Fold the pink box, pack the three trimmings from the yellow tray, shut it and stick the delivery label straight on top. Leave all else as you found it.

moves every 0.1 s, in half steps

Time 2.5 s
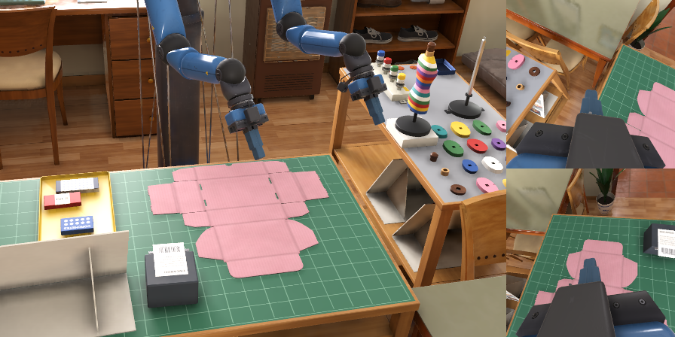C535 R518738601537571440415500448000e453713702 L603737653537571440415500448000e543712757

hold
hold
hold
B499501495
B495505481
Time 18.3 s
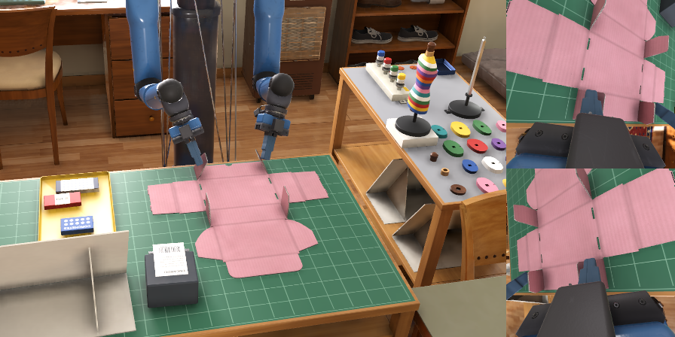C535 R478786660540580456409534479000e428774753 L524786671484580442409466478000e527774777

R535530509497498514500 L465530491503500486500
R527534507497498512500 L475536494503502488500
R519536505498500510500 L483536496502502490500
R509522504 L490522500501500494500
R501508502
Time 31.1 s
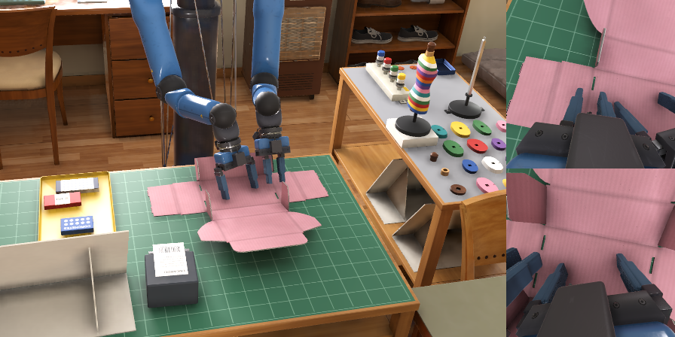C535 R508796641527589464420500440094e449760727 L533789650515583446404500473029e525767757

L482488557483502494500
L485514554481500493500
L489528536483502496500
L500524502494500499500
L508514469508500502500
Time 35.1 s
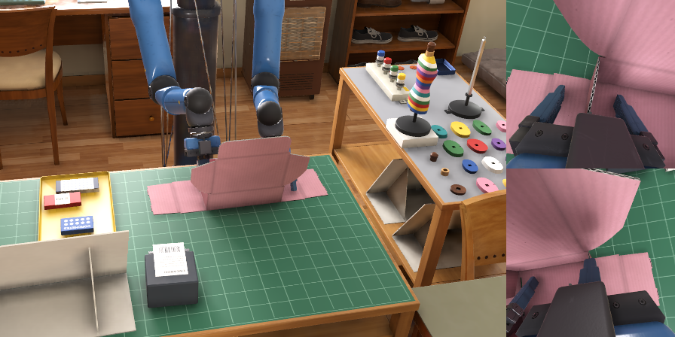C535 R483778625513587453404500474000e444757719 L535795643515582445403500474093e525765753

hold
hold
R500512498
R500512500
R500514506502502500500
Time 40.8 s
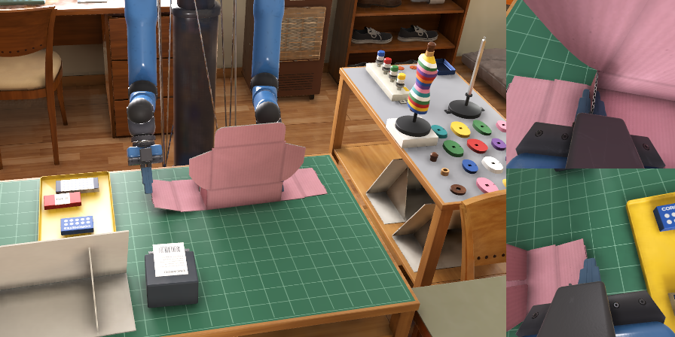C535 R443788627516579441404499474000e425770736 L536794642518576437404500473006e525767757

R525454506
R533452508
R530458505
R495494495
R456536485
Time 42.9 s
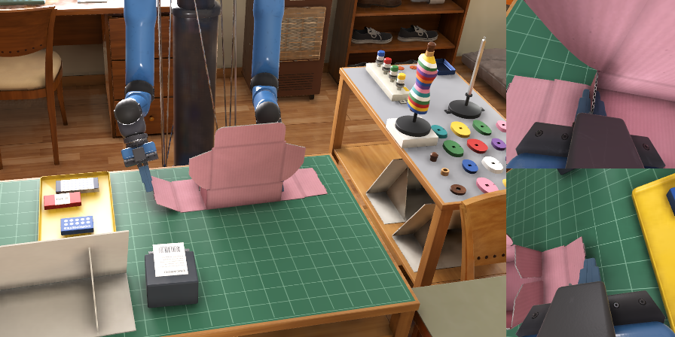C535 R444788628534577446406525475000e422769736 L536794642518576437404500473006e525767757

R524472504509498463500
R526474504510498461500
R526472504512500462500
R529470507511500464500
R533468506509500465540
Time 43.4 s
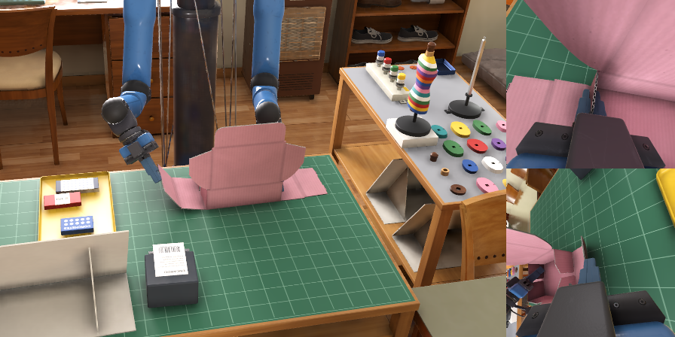C535 R451780630559565453421557479000e419768733 L536794642518576437404500473006e525767757

R544468505507500471540
R555470503505500479540
R565482504503498488540
R572494508501498496540
R574504508500500500540
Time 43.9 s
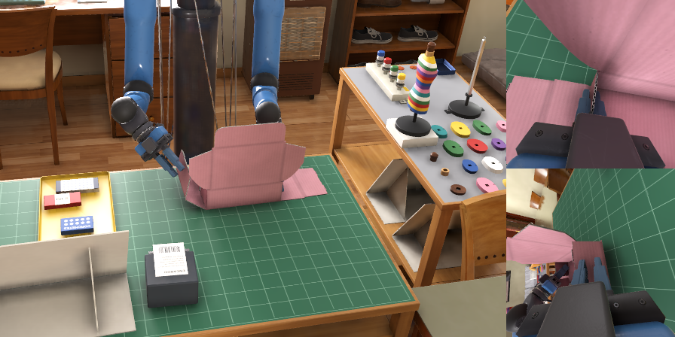C535 R466774632570556456431570482023e422768733 L536794642518576437404500473006e525767757

R572510510499502504540
R560514507494500515526
R548516506491500527500
R534512504492500533486
R522512503491500535485
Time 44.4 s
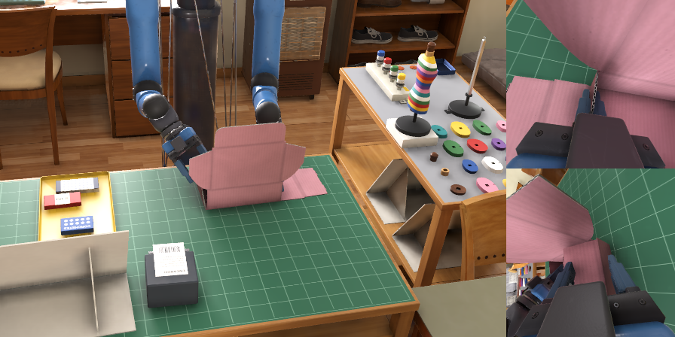C535 R481777635559565452420556478064e429768734 L536794642518576437404500473006e525767757

R516512500491500535500
R515512499491500537500
R509512498491502537500
R505514495491502537493
R501520494493500535500
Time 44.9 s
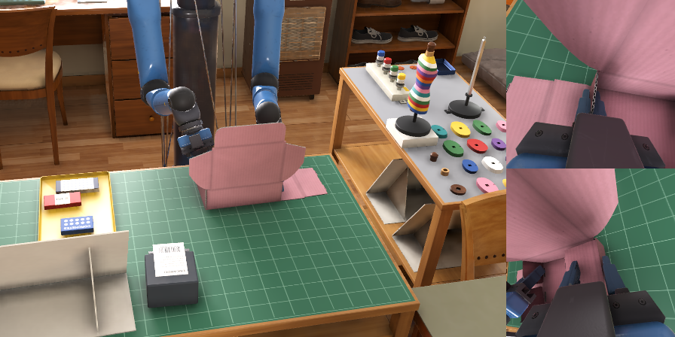C535 R484779635534577446406524475043e436767733 L536794642518576437404500473006e525767757

R500526494496498534496
R498538491501500531500
R498548491504500526500
R497554495506500516500
R497548497507500506483
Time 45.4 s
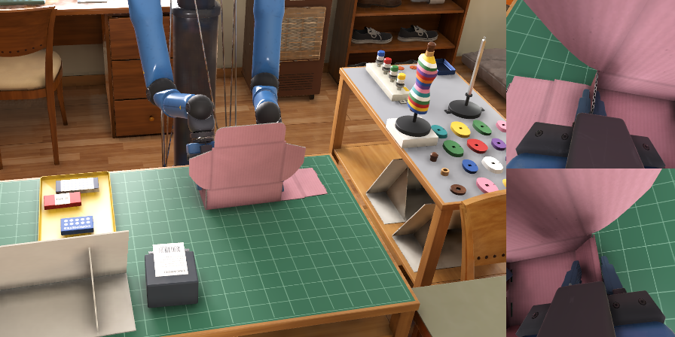C535 R484789633514583446403500474039e440765732 L536794642518576437404500473006e525767757

R491530496
R491518496502500500490
R485518494501500504490
R481516493503502505490
R483512494502502507490
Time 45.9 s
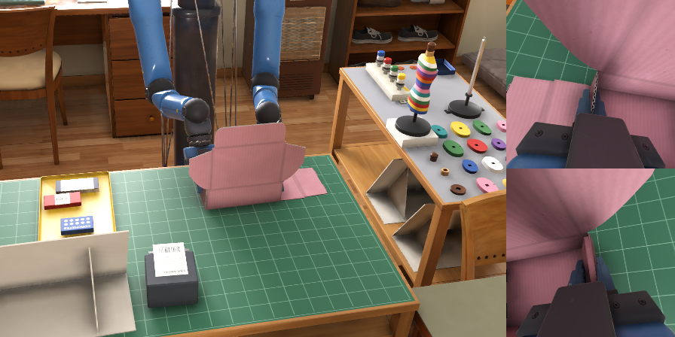C535 R483791633517583447404503473023e439765732 L536794642517576437404500473006e525767756

R487510495500502508490
R491510496500502508490
R493510496500502508491
R494512499500502506492
R494514499500502506492
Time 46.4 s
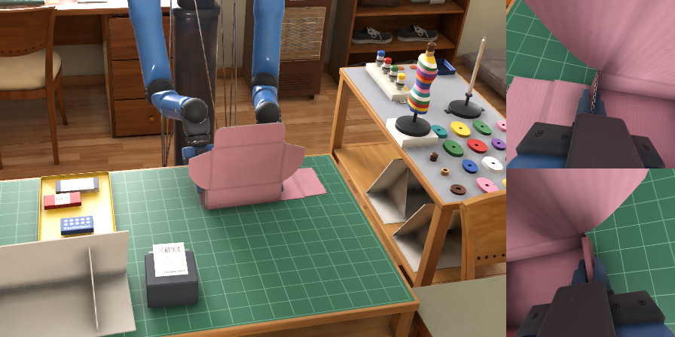C535 R482790632517583447404502473016e439766731 L535794642517576437404500474006e525767757

R494516499501502506492
hold
hold
L498508500498500500524
hold
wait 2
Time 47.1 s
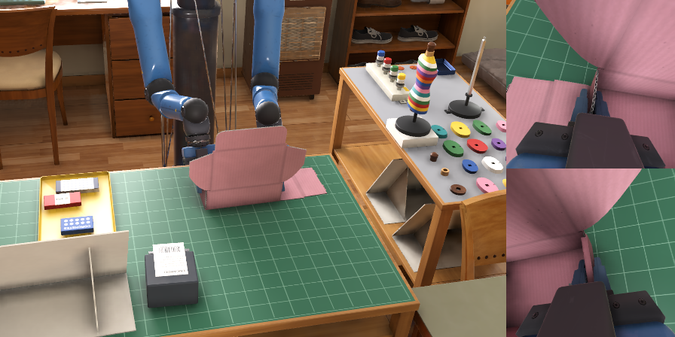C535 R482790632516583447404502473015e439766731 L535794642517576437404500474022e525767757

hold
hold
L499486504
L497446514502500500500
L498414518504500501470
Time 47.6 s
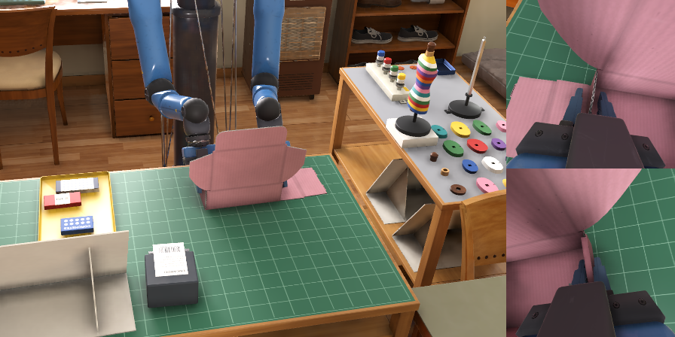C535 R482790632516583447404502474015e439766732 L535788644517576437404500474030e525767757

L500408518504500501500
L523432524504500501500
L560472531504500501500
L584504533504500501500
L591518533
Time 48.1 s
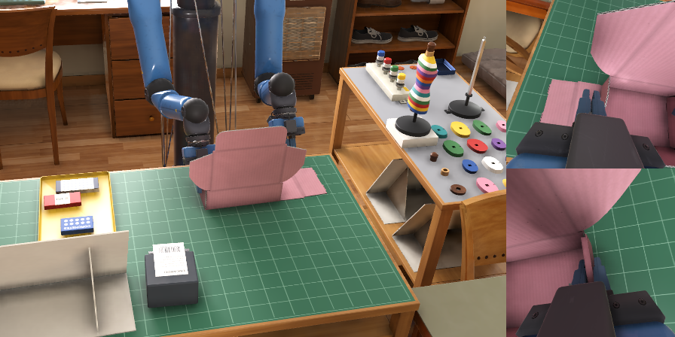C535 R482790632516583447404501474015e439766732 L546775652516578440403500474000e529767757

L588530534
L584542533
L583548531
L583548531
L564538524
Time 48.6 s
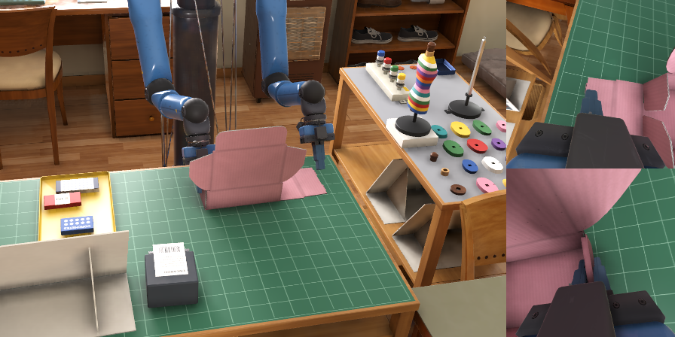C535 R482790632516583447404501474015e439766732 L570786661516578440403500474000e536770766

L531518510
hold
hold
hold
L499502498502500500500
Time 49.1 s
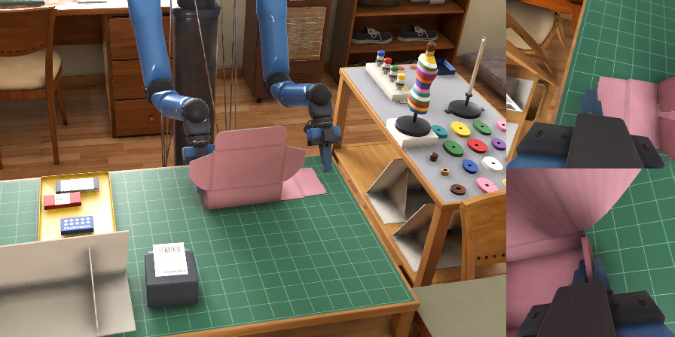C535 R482790632515583447404501474015e439765732 L574788663516578440403500474000e537771767

L499512498
L496530499
L494540500502500499500
L494536499
L491524496
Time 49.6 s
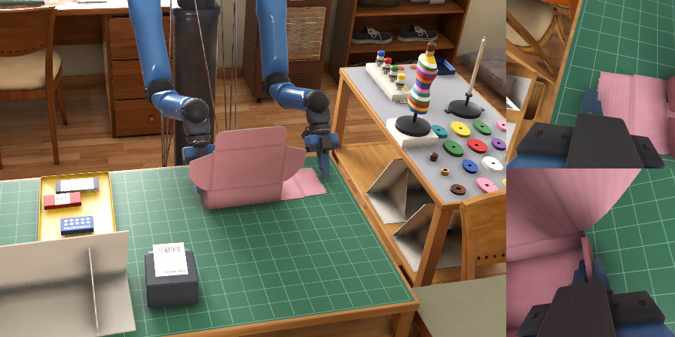C535 R482790632515583447404501474015e439766732 L572795663516579441403501474000e536771769

L485512494
L485504494
hold
L493498496
L493486496
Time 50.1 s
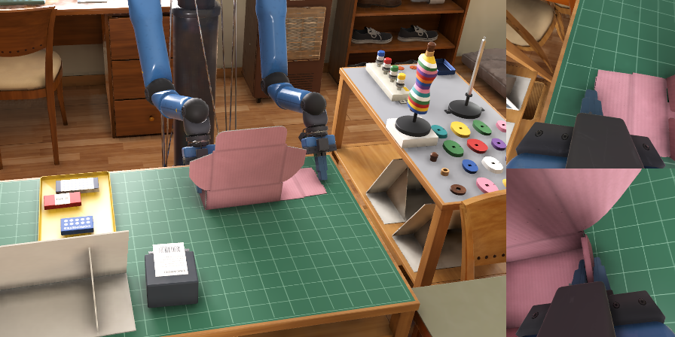C535 R482790632515583447404501474015e439766732 L571795663517579441404501473000e535772769

L489474495
L485468492
L482462491
L478456490
L472454489
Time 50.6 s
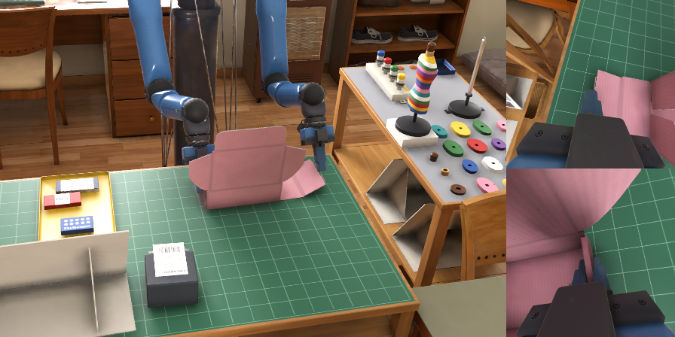C535 R481790632515583447403501474014e439766732 L568786662517579441404502473000e535770766

L464452487
L485476492
L530516505
L549556510
L539578508500500502500
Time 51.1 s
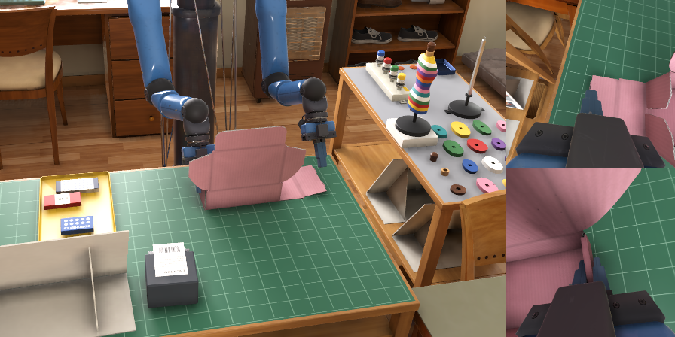C535 R481790632515583447404500474013e439766732 L570785662517579441403501474000e536770766

L522566503
L508532502
hold
hold
L497510495
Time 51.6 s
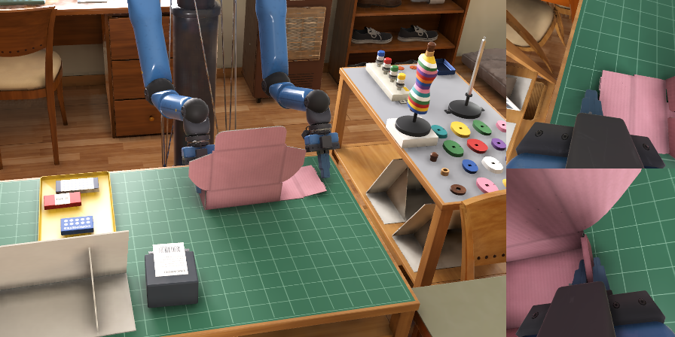C535 R481790632515583447404500474013e439765732 L573794663516579441403500474000e536771769

L494516492
L489512493
L485500494498500501500
L485484494494500515500
L485468494493500529500
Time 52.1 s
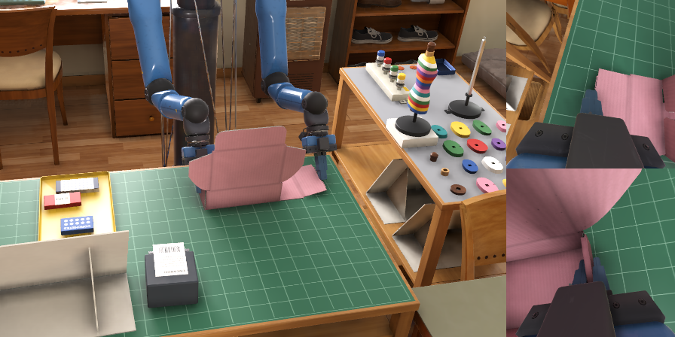C535 R481790632514583447404500474013e439766732 L570794662513578439404496474000e535771769

L483466494491502537500
L482470491491502537500
L480472491491500537500
L477472492491500537500
L475474492491502537500
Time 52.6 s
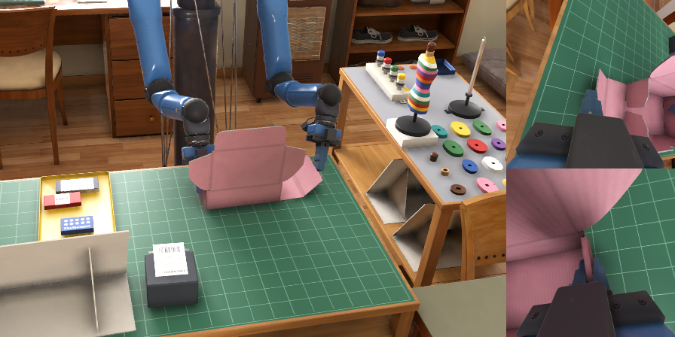C535 R481790632514583447404500474013e439766732 L566785661487573433411462475000e540770767

L475474492491502537500
L472470489490500539500
L468468488491500537540
L461468482493502529540
L452474476495502521540
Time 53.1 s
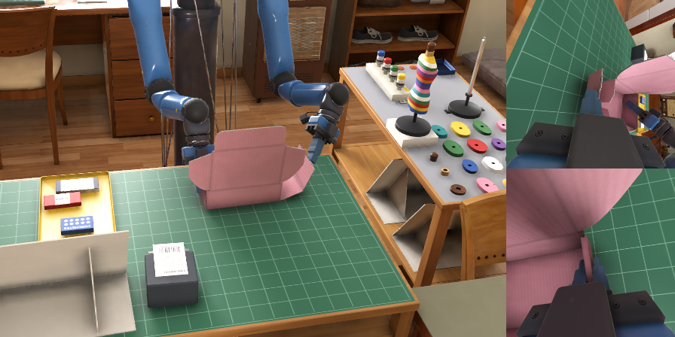C535 R481790632514583447404500474013e439765732 L557776658465559427428433480000e542770766

L441484471497500512540
L433496469499500504540
L430506468500500498540
L433512471501500494528
L444516476504500484500
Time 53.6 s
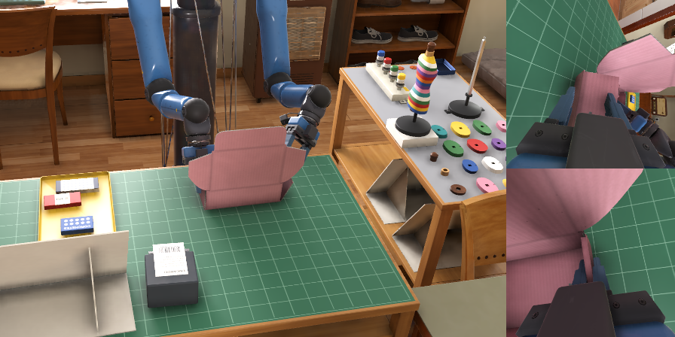C535 R481790632514583447403499474013e439765731 L540775651463557427430431481064e536770764

L455516481506500475486
L469514484508500467500
L480514489511500464485
L486512490511498464500
L488512491509498463500
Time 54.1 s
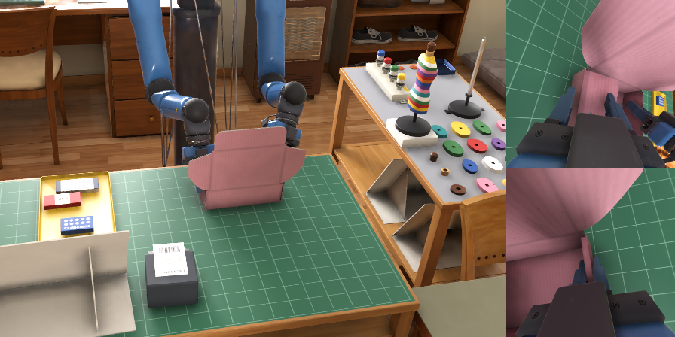C535 R481790632514583447403499474013e439765731 L531778648482571431414455477051e531768760

L492514492509500463500
L498516493511500466492
L502522492513500466500
L502530492514500466497
L504542493517502473500
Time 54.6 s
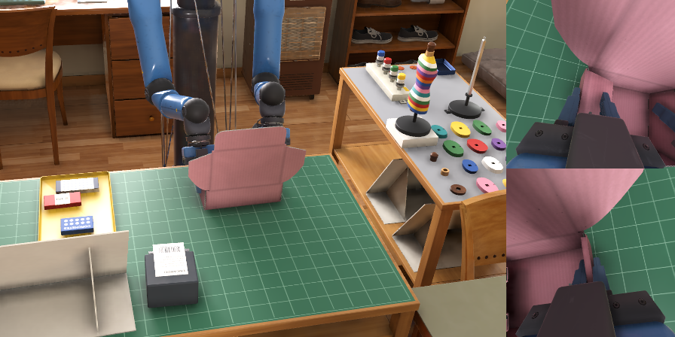C535 R481790632514583447403499474013e439765731 L530782646507579439404489474040e525767755

L508550494517502482500
L506554493513500491500
L505550495509500498483
L509532498
L508518500502500500490
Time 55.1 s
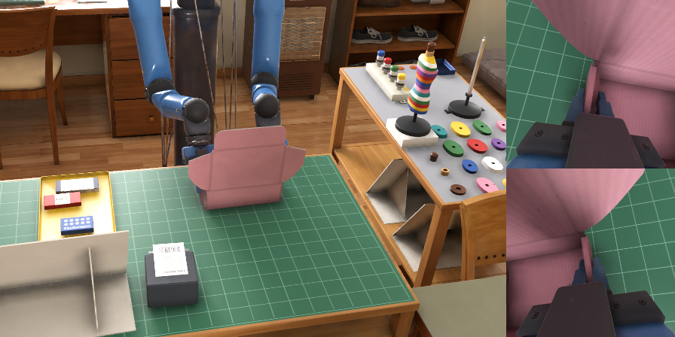C535 R481790632514583447403499474013e439765731 L532791646514583446403499474025e525765753

L514516501502498499490
L518514502502500499490
L514512501503500497490
L508508500503498497492
L506506499503498497492
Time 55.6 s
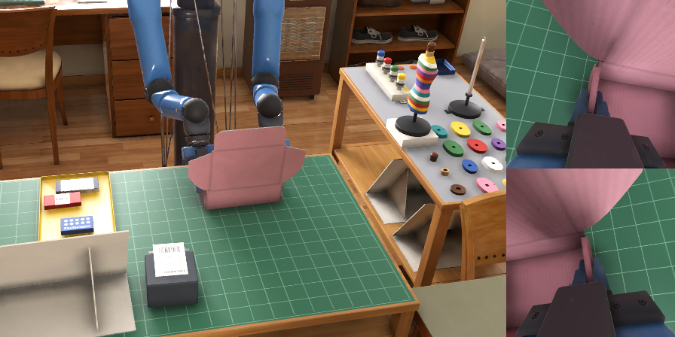C535 R481790632514583447403500474013e439765731 L534791646513583446403498474014e525766754

L504506499503500497493
L504508499502500499493
L504512499502500499493
L504512499502500499494
hold
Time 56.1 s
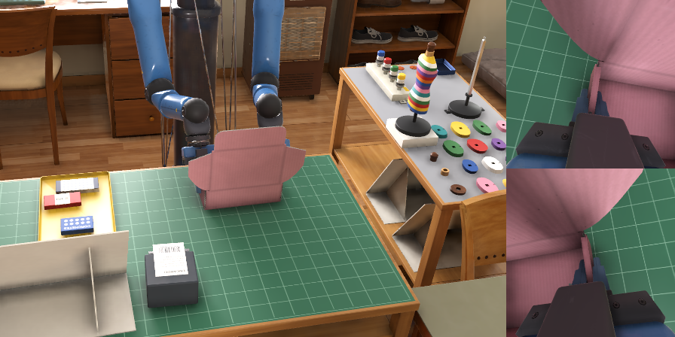C535 R481790632514583447403500474013e439765731 L534791646514583447403500474013e525766754

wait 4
R500494500 L504490499
R498474500 L504470501
R495458503 L503456503
R492462515500502500500 L502460515
R492476531 L502474532500502500500
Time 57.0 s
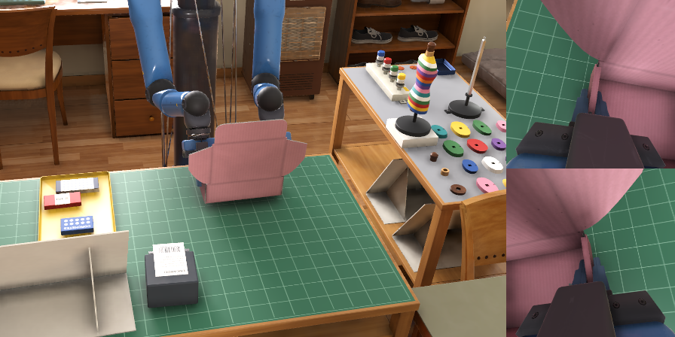C535 R481784634514584448403500474013e440765731 L534784648514584448403500475013e525765753

R492490539 L501490539
R493498527500502502500 L504498526
L504500509
hold
hold
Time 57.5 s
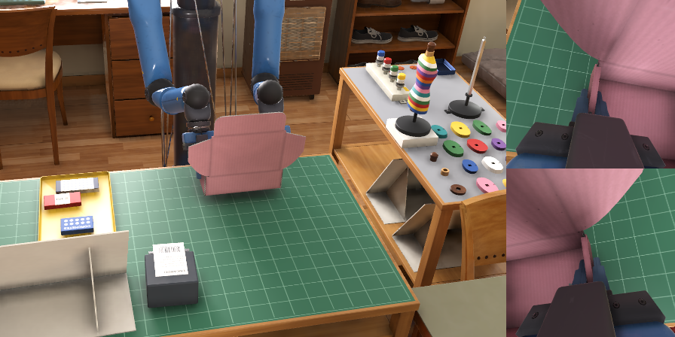C535 R480783639513584448403500475013e439767735 L534784653513584448403500476013e525767756

hold
hold
hold
B503495500
B510487500
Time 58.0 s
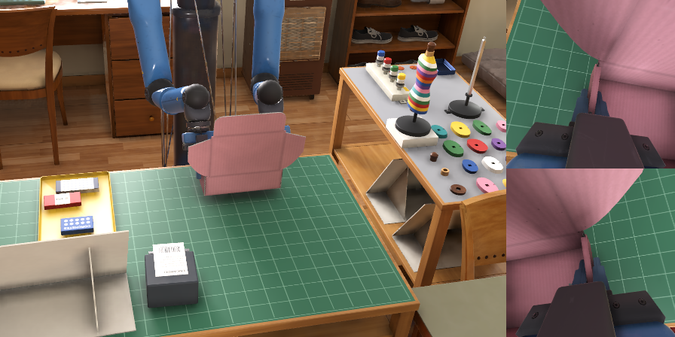C535 R480783639513584447403500475013e438767734 L533783653513584448403500476013e525767756

B517477500
L500500494500500500500 B522469500
B526463499
L500498498 B530459499
R494498499 B531457500
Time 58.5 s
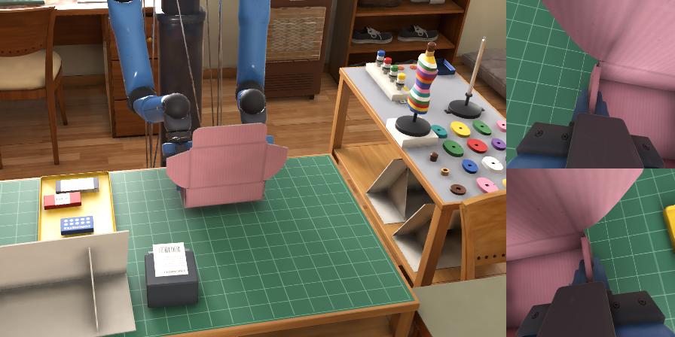C535 R465783622513584448403500476013e424767717 L519783635513584448403500476013e511767739

B531457500
B530459500
B527463500
B523469500
B517476499
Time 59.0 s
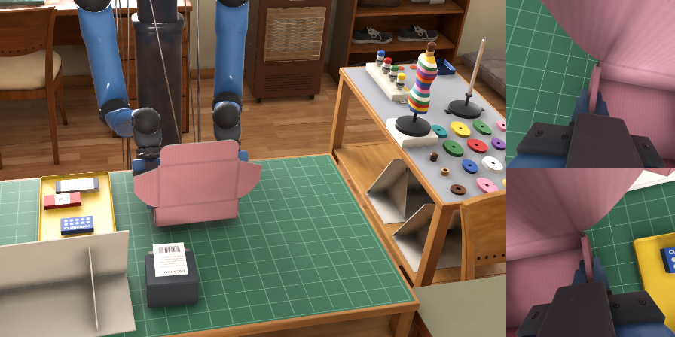C535 R448784601513584448403500476013e407767697 L501784615513584448403501476013e494767719

B511484500
hold
hold
hold
hold
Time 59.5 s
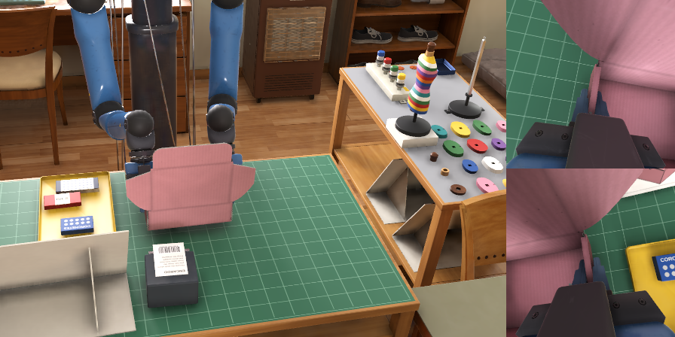C535 R446783599513584447403500476013e404767694 L499783612513584448403500476013e491767715

hold
hold
R499518498 L497516497500500500500
R499534496 L499534496
R499540496 L499540494
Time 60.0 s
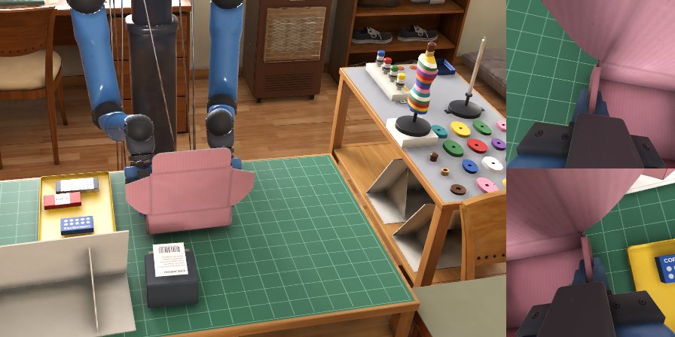C535 R445787598513584448403500476013e404767694 L498788611513584448403500476013e490767716

R497536495 L497536495
R497522497 L499520498
hold
R498514500 L498512500502502500500
hold
hold
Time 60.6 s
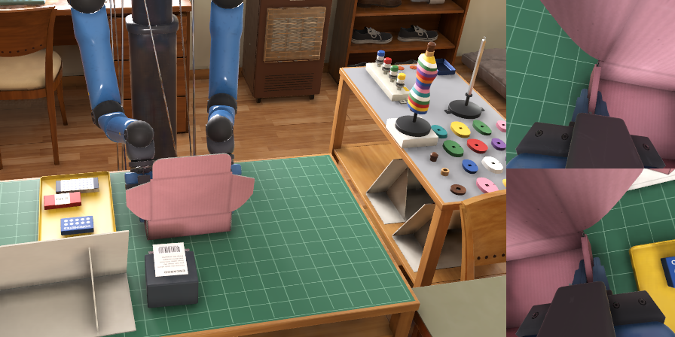C535 R445790597513584447403500476013e403768695 L498791610513584447403500476013e490768717

R500518500494502499509 L498516500494500499509
R500522502488502497500 L498520500488500497500
R500526502486500497500 L496524501486502497500
R499528504488500497509 L495528503488502497500
R500522502490500498500 L495532505490500498500
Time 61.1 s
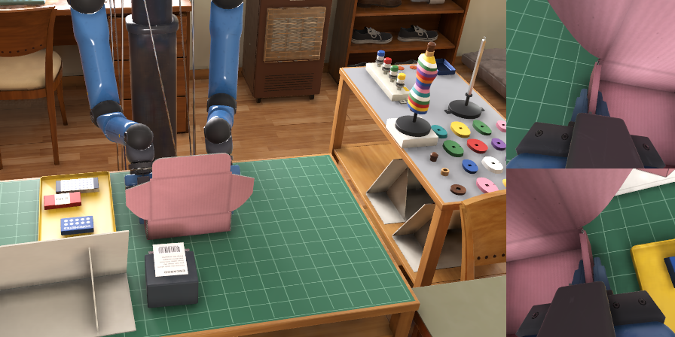C535 R445793597515578440403500476014e401770700 L498792610515578440403500476014e490770721

R500522502490500498500 L497528503490500498509
R501522502
L495526503
R503522503
L493526502
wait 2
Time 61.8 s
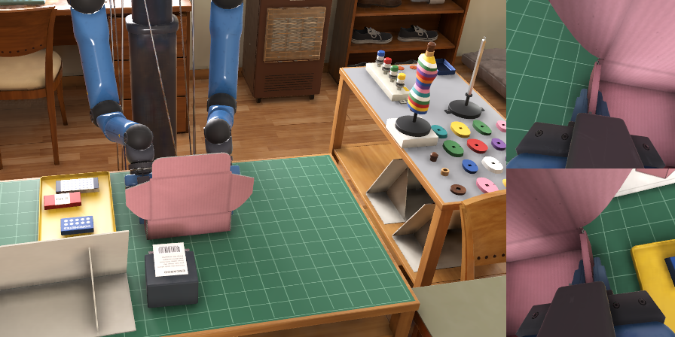C535 R445793597515577438403500476014e401770700 L498792610515577438403500476014e490770722

hold
hold
R501522502 L495526503
L497526503
R500522502
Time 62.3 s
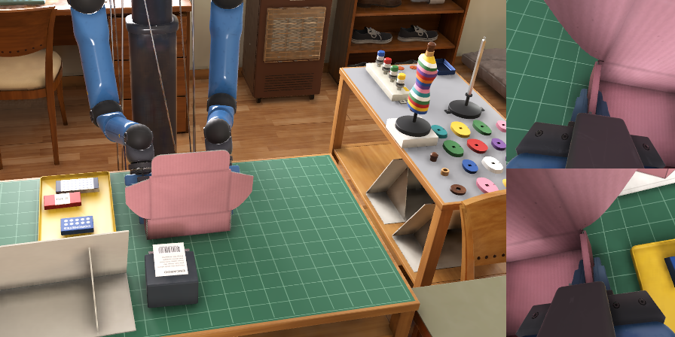C535 R445793597515577438403500476015e401770700 L498792610515577439403500476014e490770722

L500526502
hold
L498526501
R501522502
L496526501
R503522503
L494526501
R505522503
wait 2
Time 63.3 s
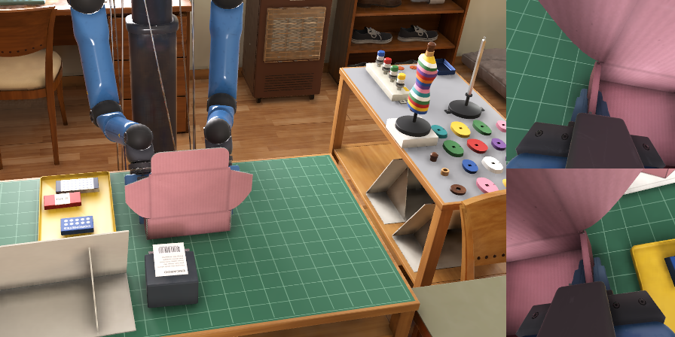C535 R445793597515577439403500476014e401770700 L498792610515578439403500476014e490770722

R501522502 L496526501
R500522502 L498526501
L500526502
hold
L498526501
R501522502
L496526501
hold
hold
R504522501494500499530 L496524501494500499530
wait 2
R501520502
hold
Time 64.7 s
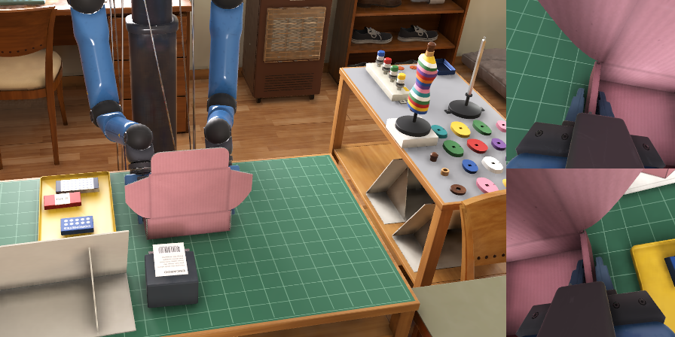C535 R445793597515577438403500476028e401770701 L498792610514578439403500477033e490770722

R501516502 L498520501
R500496508496502501500 L496498507
R499468514498502501500 L495470513497500497500
R499444514498500500500 L495446513499500498500
R498434516500500500500 L496436516500498500500
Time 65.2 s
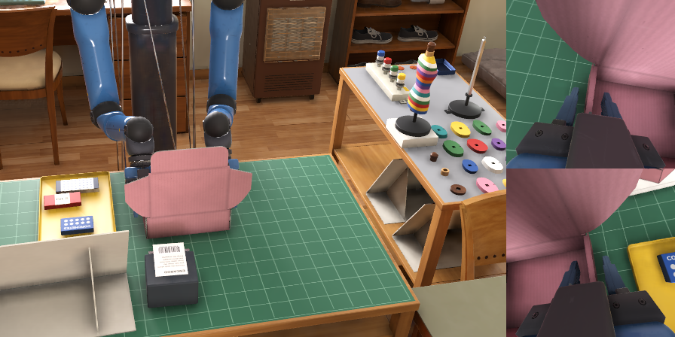C535 R445786600515578439403500476044e401771701 L497786612515578439403500477044e490770722

R496436517502500500500 L496436517502498500500
R496444516504500501500 L496442516502500500500
R498468508 L498468508502500500500
L500490502
hold
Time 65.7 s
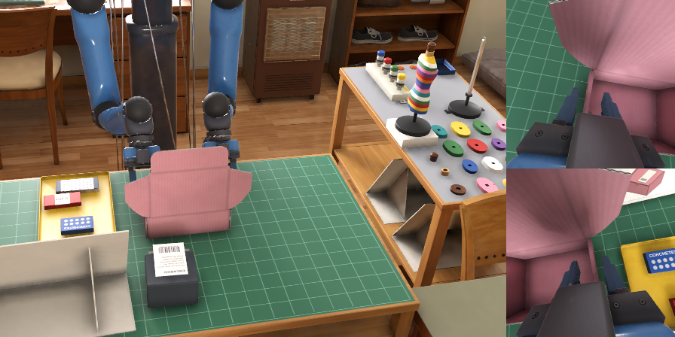C535 R444775603514579441403500476044e403769698 L496775616515579441403500476044e489769719

R500500500
hold
R500494500e500494502 L500494500e500494500
R500484500e500484502 L500484500e500482500
R500470500e500470502 L500472500e500470502
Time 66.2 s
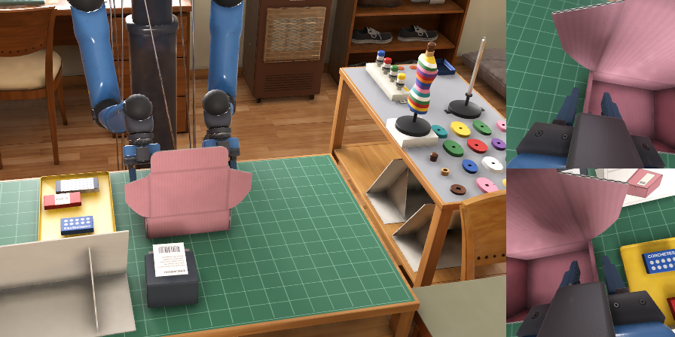C535 R444772603514579441403500476044e403767698 L496772615515579441403500476044e489767719

R500460502e500462500 L500462500e500462500
R500452502e500458498 L500452502e500458498
R500450500e501458496 L500450502e501458496
R500456500e500460498 L500456500e500460498
R500462500e500462500 L500460500e500460500
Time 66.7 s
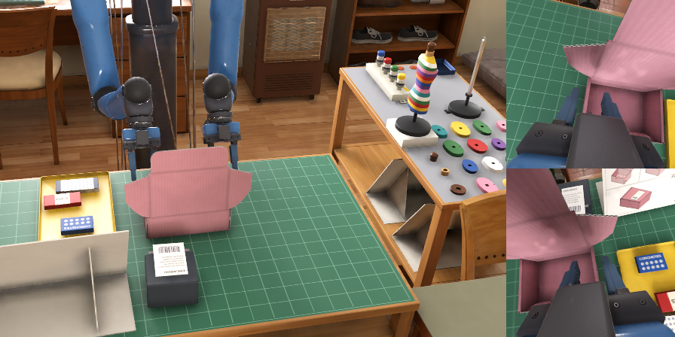C535 R444759603514579441403500476044e403756697 L496759615515579441403500476044e489756719

R500462500e500460502 L500460500e500460500
R500462500e500460502 L500462500e500460502
R500462502e500460502 L500462500e500460502
R500460502e500460502 L500460500e500460502
R500460500e500460502 L500460500e500460500
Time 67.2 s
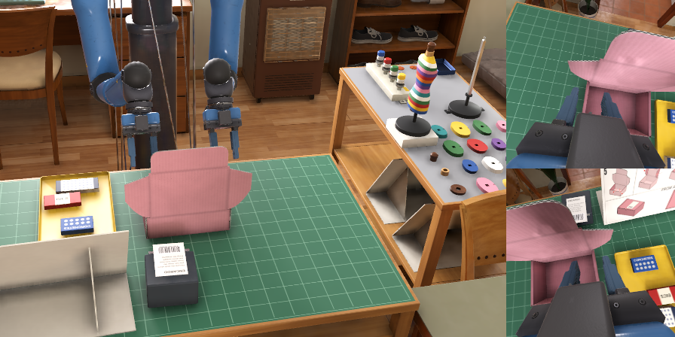C535 R444748603514579441403500476044e403745697 L496748615515579441403500476044e489745719

R500462500e500460502 L500462500e500460502
R500460500e500460502 L500460500e500460502
R500458500e500460500 L500458502e500460500
R500458500e500460500 L500458502e500460500
R500458500e500460500 L500460500e500460500
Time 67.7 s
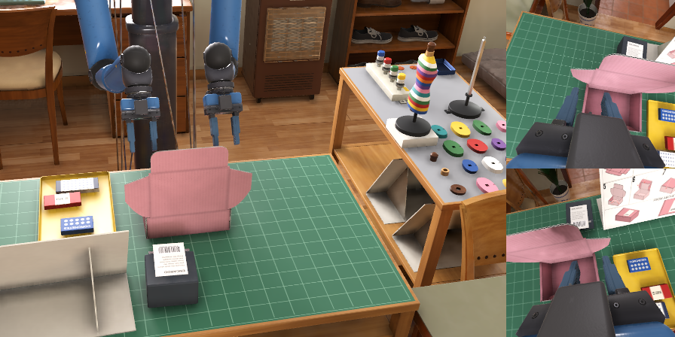C535 R444737603514579441403500476044e403733697 L496737615515579441403500476044e489733719

R500464500e499462504 L500466500e501462502
R500476500e496466507 L500476500e501464506
R500490502e497480505 L500488500e501480506
hold
hold
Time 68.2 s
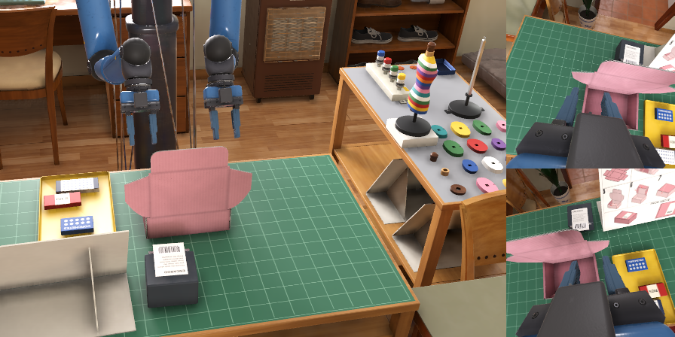C535 R444733603514579441403500476044e403727698 L496733616515579441403500476044e489726720

hold
L500498500
R500498500500500500524 L500498502500500500516
R487506509501490504500 L503516503500502502500
R470520520503478513500 L509540504497504503500
